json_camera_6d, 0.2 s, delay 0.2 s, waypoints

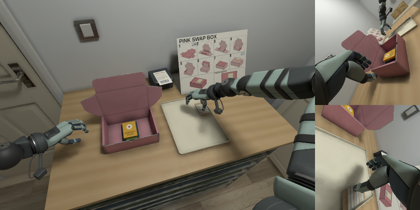R 182 2 740, 1 56 83, -86 -41 29, 68, tips 13 0 105, 17 80 105, 3 80 105, -11 80 102. L -278 110 566, 32 29 90, -56 83 -7, 28, tips 12 -19 105, 18 -60 105, 3 -60 105, -10 -60 102. Base. Head -14 49. Camera 637, 0 -66 -75
{"right": {"position": [0.182, 0.002, 0.740], "rotation": [-0.502, 0.721, -0.477, -0.865, -0.410, 0.291], "gripper": 0.068, "thumb": [0.013, 0.000, 0.105], "index": [0.017, 0.080, 0.105], "middle": [0.003, 0.080, 0.105], "ring": [-0.011, 0.080, 0.102]}, "left": {"position": [-0.278, 0.110, 0.566], "rotation": [0.764, 0.481, -0.430, -0.559, 0.827, -0.067], "gripper": 0.028, "thumb": [0.012, -0.019, 0.105], "index": [0.018, -0.060, 0.105], "middle": [0.003, -0.060, 0.105], "ring": [-0.010, -0.060, 0.102]}, "base": [0.000, 0.000, 0.000], "head": [-0.250, 0.850]}

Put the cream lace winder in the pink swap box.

{"right": {"position": [0.190, 0.002, 0.748], "rotation": [-0.355, 0.791, -0.498, -0.935, -0.295, 0.198], "gripper": 0.069, "thumb": [0.013, -0.001, 0.104], "index": [0.017, 0.081, 0.106], "middle": [0.003, 0.080, 0.105], "ring": [-0.011, 0.080, 0.102]}, "left": {"position": [-0.278, 0.110, 0.566], "rotation": [0.762, 0.482, -0.432, -0.559, 0.827, -0.064], "gripper": 0.027, "thumb": [0.012, -0.019, 0.104], "index": [0.018, -0.059, 0.105], "middle": [0.003, -0.060, 0.105], "ring": [-0.010, -0.060, 0.102]}, "base": [0.000, 0.000, 0.000], "head": [-0.249, 0.850]}
